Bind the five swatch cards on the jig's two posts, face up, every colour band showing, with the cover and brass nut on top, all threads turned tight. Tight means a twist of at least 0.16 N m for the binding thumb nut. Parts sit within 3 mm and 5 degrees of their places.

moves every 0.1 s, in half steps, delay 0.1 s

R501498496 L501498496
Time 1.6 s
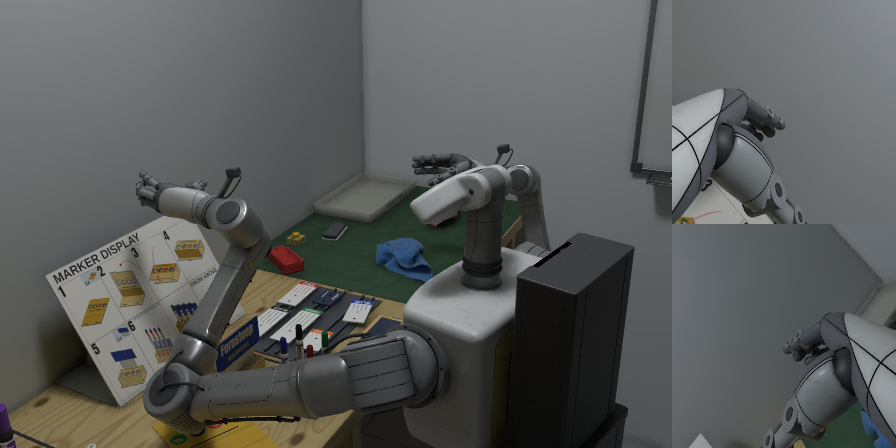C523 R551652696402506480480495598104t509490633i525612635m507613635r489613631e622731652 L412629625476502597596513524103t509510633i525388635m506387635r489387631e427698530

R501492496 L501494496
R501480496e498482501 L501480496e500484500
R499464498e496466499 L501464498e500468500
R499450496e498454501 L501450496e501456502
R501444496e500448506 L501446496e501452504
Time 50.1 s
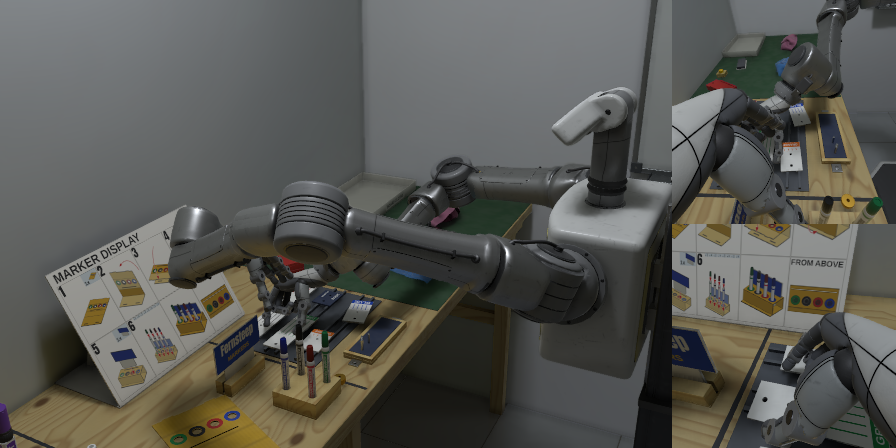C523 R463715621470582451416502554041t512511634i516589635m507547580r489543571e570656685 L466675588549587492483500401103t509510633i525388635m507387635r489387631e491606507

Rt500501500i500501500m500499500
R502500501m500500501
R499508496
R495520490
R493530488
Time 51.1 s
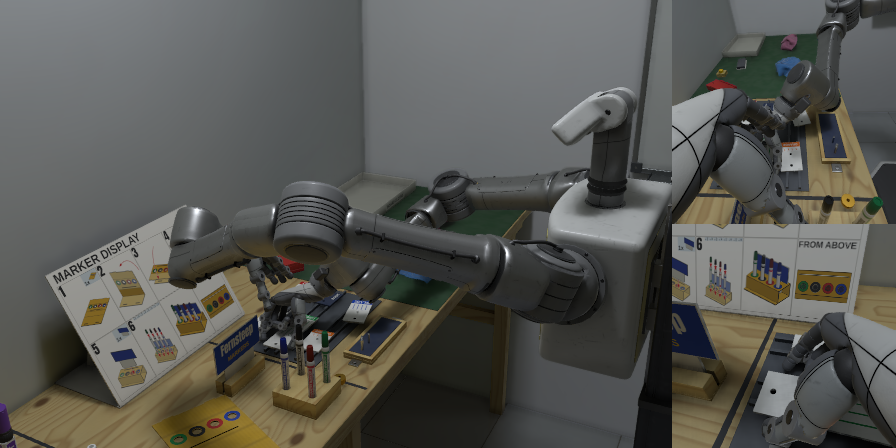C523 R461723618470582451416501554039t512513634i516589635m507547581r489543571e568663682 L466675588549587492483500402103t509510633i525388635m507387635r489387631e491606508

hold
Rt500501500i500496500
Rt501505500i500493500
Rt502508500i500490500
Rt502510500i500494500
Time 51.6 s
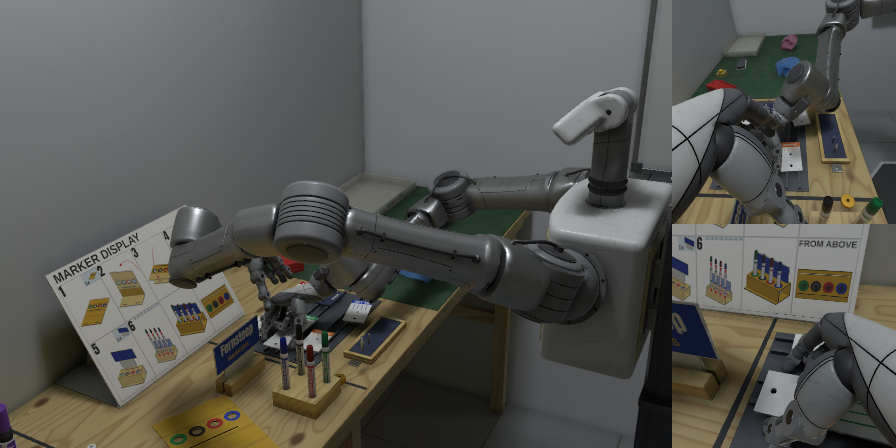C523 R461723618470582451416502554036t513514634i516584635m507547581r489543571e568663681 L466675588549587492483500402103t509510633i525388635m507387635r489387631e491606508

R502502501i500495500
Rt499502499i500495499m500500499
Rt500512498i501484497m500500497r500500498
Rt501522496i503474494m500500496r500500497
Rt501525495i503474493r500500497
Rt502529494i503473493m500500497r500500497
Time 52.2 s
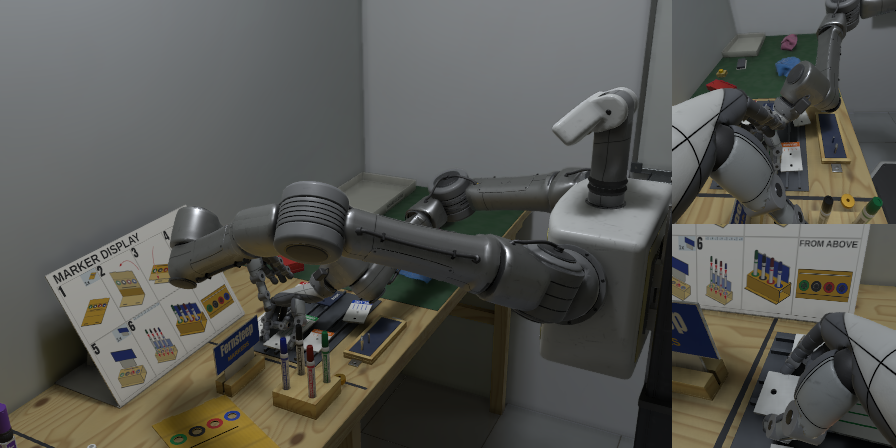C523 R461723618470582451416502554030t513516634i517578635m507547577r489543568e568663681 L466675588549587492483500401103t509510633i525388635m507387635r489387631e491606508

Rt502529494m500500497r500500497
Rt502528494m500500497r500500497
Rt502528494m500500497r500501497
R504498501t502528494i504473492m500500497r500501497
R504490501t502528494m500500497r500501497e498490501
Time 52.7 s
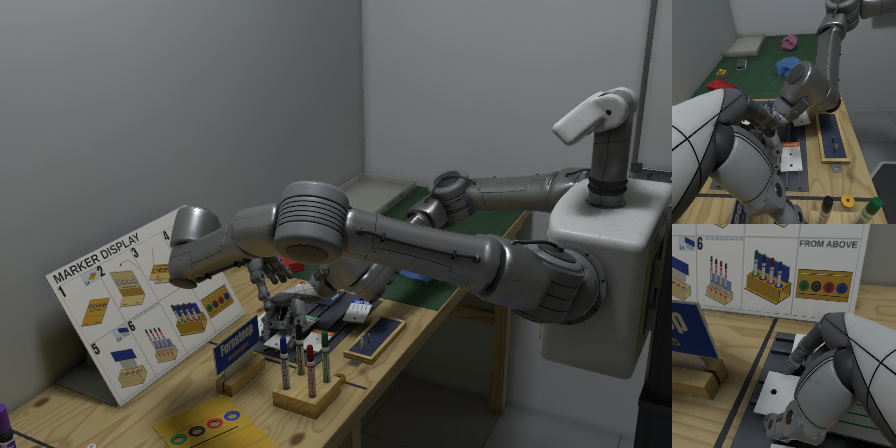C523 R461723618470582451416502554030t513517634i516579635m507547573r489544564e568663681 L466675588549587492483500401103t509510633i525388635m507387635r489387631e491606508

R506476500t501528494m500500497e495480503
R516462501t502529494m500501497r500501498e503474511
R535456500t501529494e511472520
R557454498t501529494m500501498r500502499e522466531
R576458495501498498500t501529494m500501499e529472536
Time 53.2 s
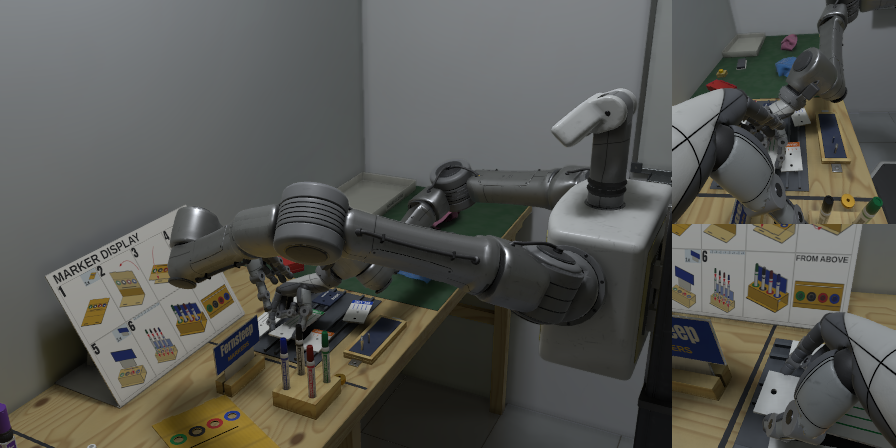C523 R466715618470582451416501554031t513517634i516578635m507548569r489545561e569658685 L466675588549587492483500402103t509510633i525388635m507387635r489387631e491606507

R593464494t501529494e538478540
R602474492502498499500t501529494e541484539
R606484493503498497500t501529494e543492538
R606494493t501529494e542500533
R606502493503498497500t501529494e541504531
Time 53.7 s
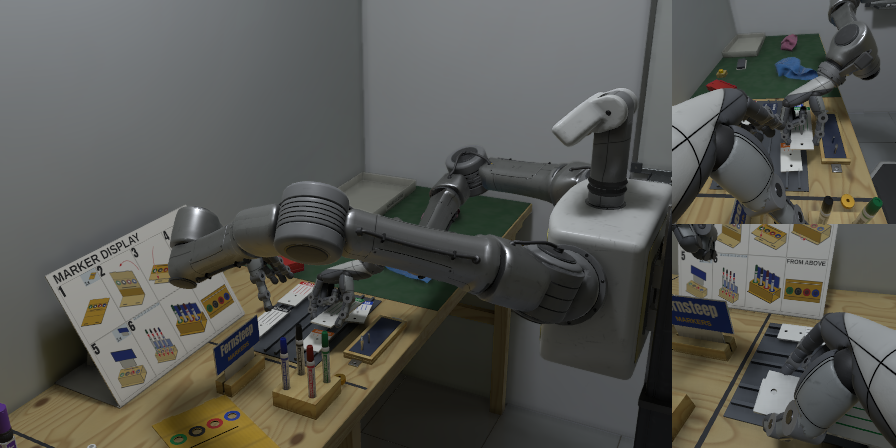C523 R491708616471583453416501554031t513517634i516578635m507549568r489547560e580653695 L466675588549587492483500401103t509510633i525388635m507387635r489387631e491606507

R595506494t501529494e536506525
R577510493t501529494e530512519
R552508494501498498500t501529494e519510512
R528508498t501529494
R513506499501498498500t500529494
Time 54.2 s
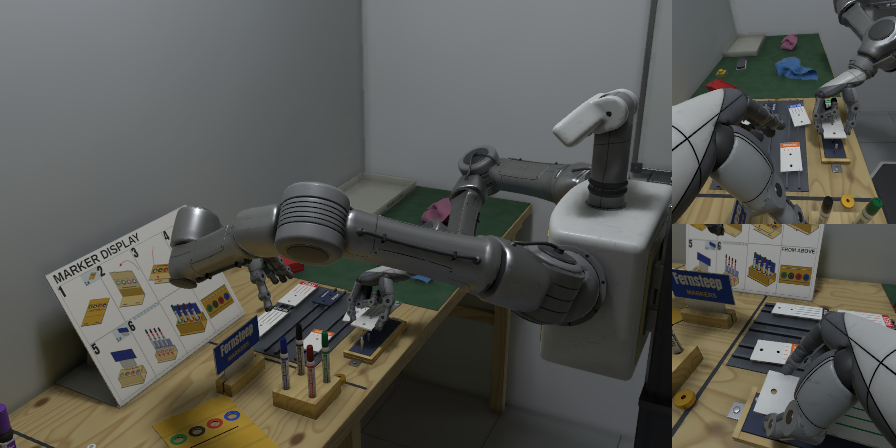C523 R510710614472584454415501553031t513517634i516578635m507549568r489547560e588655701 L467675588549587492483500401103t509510633i525388635m507387635r489387631e491606508

Rt500529494
Rt500529494
Rt500529494
Rt500529494
R501498498t500529494
R499500496t500529494
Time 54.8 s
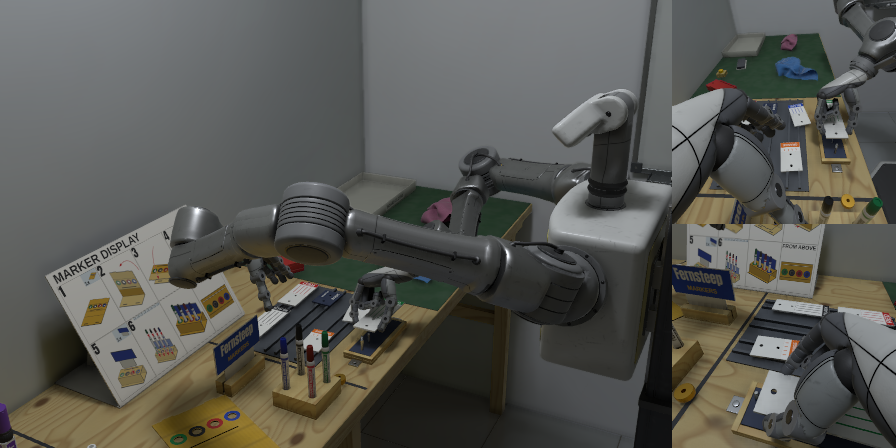C523 R511710614473584453415501552031t513517634i516578635m507549568r489547560e589656701 L466675588549587492483500402103t509510633i525388635m507387635r489387631e491606508

R498500493t500529494
R498500491t500529494
R498500491t500529494
R496500491t500529494
R496500491t500529494
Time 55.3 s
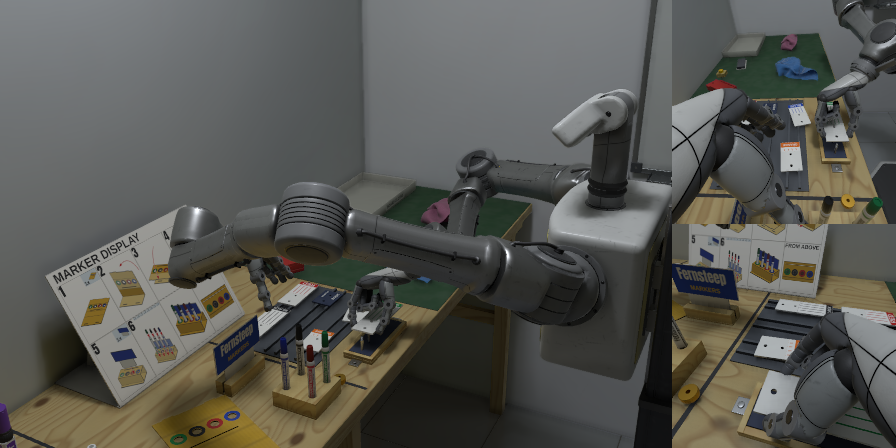C523 R510711612473584454415501552031t513517634i516578635m507549568r489547560e587657700 L466675588549587492483500401103t509510633i525388635m507387635r489387631e491606508

R496500491t499529494
R498500491t499529494
R498500491t499529494
R498502493t499529494
R499504496t499529494
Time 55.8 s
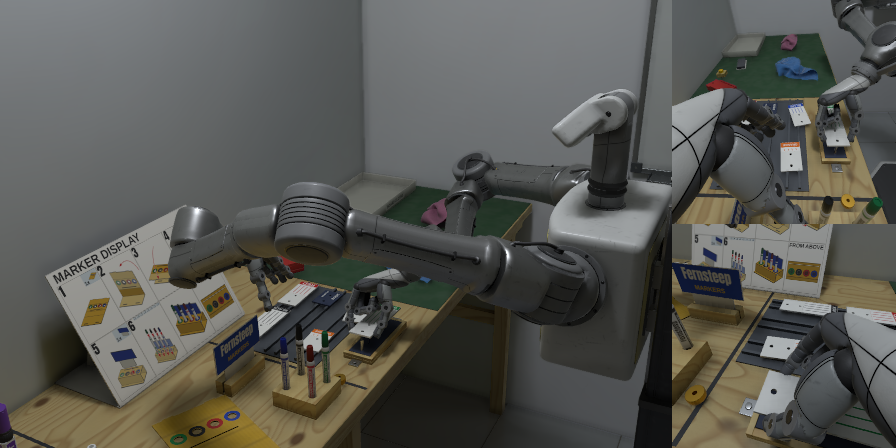C523 R509711610473584453415501552031t513517634i516578635m507549568r489547560e585658698 L466675588549587492483500401103t509510633i525388635m507387635r489387631e491606508

R502504499t499529494
R504502501t499529494
R502502501t499529494
R502502501t499529494
R502502499t499529494
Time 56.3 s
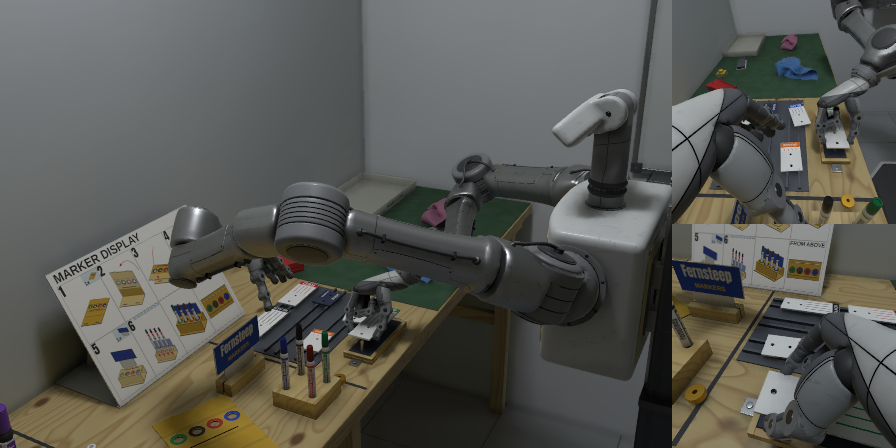C523 R508713609473584453415501552031t513517634i516578635m507549568r489547560e584659698 L466675588549587492483500401103t509510633i525388635m507387635r489387631e491606508

R502502499t499529494
R504502501t499529494
R504502501t499529494e500496500
R502504501t498529494
R502504501t498529494
